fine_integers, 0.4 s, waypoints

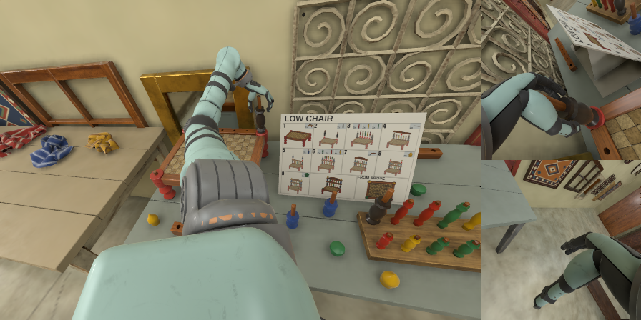R 534 -212 333, -1 0 -100, 100 0 -1, 81, tips 13 -10 103, 18 89 104, 3 90 105. L 202 752 244, -5 0 -100, -99 14 5, 50, tips 12 -8 104, 20 -71 105, 6 -71 105. Base. Head 81 43. Camera 76 85 641, 2 72 -69, 98 -15 -14
53418,-21174,33335,-22215,-22190,114,8060,1261,-1033,10330,1783,8897,10428,339,8962,10529,20235,75247,24405,20294,-23449,-496,4985,1242,-822,10449,2006,-7059,10545,559,-7075,10500,0,0,0,14168,7509

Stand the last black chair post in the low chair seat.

53415,-21160,33337,-22214,-22188,109,8060,1258,-1031,10331,1784,8896,10429,337,8961,10529,20662,74603,31212,20038,-23667,-504,4987,1244,-841,10451,2003,-7081,10545,555,-7094,10501,0,0,-1,14159,7510
